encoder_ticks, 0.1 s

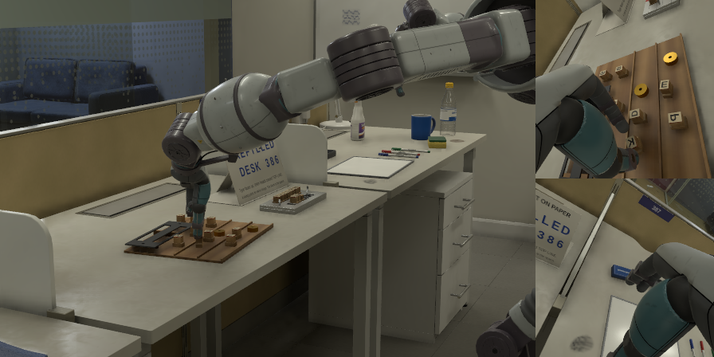R joints 77 55 -34 129 52 -97 51, 647 -248 288, 0 0 -100, 100 0 0, 119, tips 21 -14 152, 30 130 154, 6 130 155. L joints 102 83 -95 85 127 -47 -69, 635 603 51, 1 1 -100, -64 77 0, 13, tips 21 -34 153, 23 -81 155, 9 -54 93. Torso joints 421. Base. Camera -602 2032 555, 58 -79 -20, -81 -59 0
2925,2677,1656,3517,2635,942,2626,119,21,-14,152,30,130,154,6,130,155,3206,2990,962,3011,3490,1510,1263,13,21,-34,153,23,-81,155,9,-54,93,421,0,0,2048

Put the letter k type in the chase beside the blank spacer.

2925,2677,1656,3517,2635,942,2626,119,21,-14,152,30,130,154,6,130,155,3192,2983,961,3003,3500,1521,1249,13,21,-34,153,23,-82,155,9,-54,93,421,0,0,2048
